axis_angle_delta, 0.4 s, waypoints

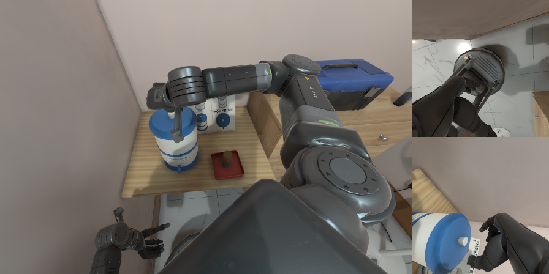R 447 -214 397, 44 -48 -76, 74 67 0, 38, tips 16 11 125, 15 83 126, 6 43 73, -10 40 65, -22 40 57. L 241 19 -18, -26 -83 -50, 12 -54 83, 96, tips 15 12 123, 21 -106 124, 4 -106 125, -13 -107 122, -28 -104 102. Base. Head -39 50. Camera 50 -50 733, 50 -41 -76, -63 -77 0

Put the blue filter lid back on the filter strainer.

right position: -1.2 0.1 1.5; rotation: -0.25 0.86 -0.44 0.3; gripper: 3.8; thumb: -0.1 0.0 0.0; index: 0.0 0.1 0.0; middle: 0.0 0.0 0.0; ring: 0.0 0.0 0.1; little: 0.0 0.0 0.2
left position: 0.0 0.0 0.0
base: 0.0 0.0 0.0
